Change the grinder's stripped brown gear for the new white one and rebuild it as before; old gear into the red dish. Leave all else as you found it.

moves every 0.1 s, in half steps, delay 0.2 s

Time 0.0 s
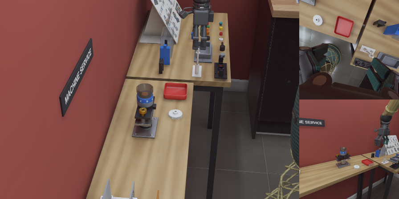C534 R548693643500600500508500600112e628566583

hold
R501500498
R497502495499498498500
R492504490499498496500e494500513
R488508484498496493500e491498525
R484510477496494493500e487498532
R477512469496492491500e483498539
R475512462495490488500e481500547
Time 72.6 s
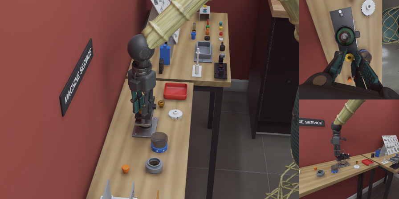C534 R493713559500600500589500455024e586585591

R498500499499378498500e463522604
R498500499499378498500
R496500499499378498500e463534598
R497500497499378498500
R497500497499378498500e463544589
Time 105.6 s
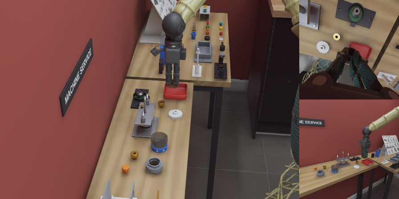C534 R524724624500600499514501599015e606602685

R515524523
R506512510
hold
hold
hold
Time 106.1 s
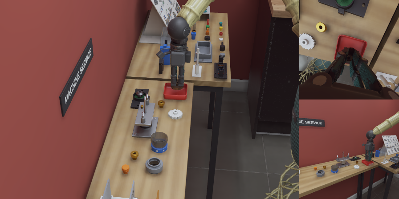C534 R527729630500600500514500599015e608603688

R500520500
R500538500
R500540500
R500528500e485512502
R502514501
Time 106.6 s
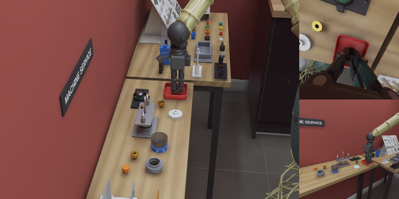C534 R527735630500600500514500599015e604605687

R500504500
R501500498
hold
hold
R500500500
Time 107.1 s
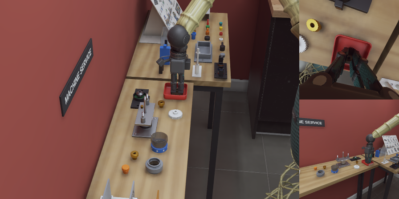C534 R527737630500600500514500599015e603606688

R500502500
hold
R500500500
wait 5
R501500498500500500518
hold
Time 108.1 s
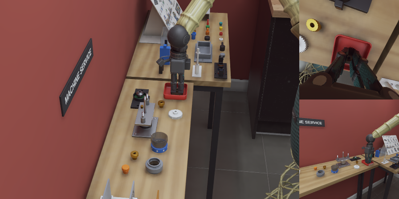C534 R527737630500600500514500599015e603606688

hold
R500498500
R500492500
R500476500
R499462489
